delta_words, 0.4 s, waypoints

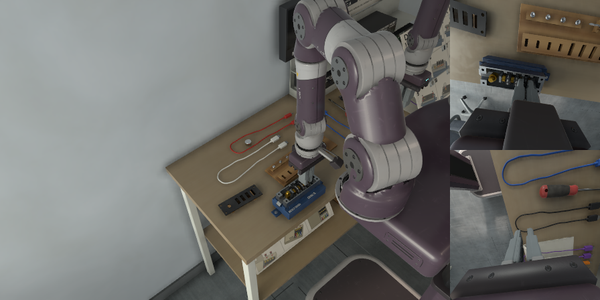R 485 816 921, 0 100 -1, -60 1 80, 12. L 143 866 675, 0 100 1, 81 0 59, 8. Base. Camera 940, -8 73 68, 99 11 0

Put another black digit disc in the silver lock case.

R right 0 L up 2 tipaway 0 close 8 B500500500
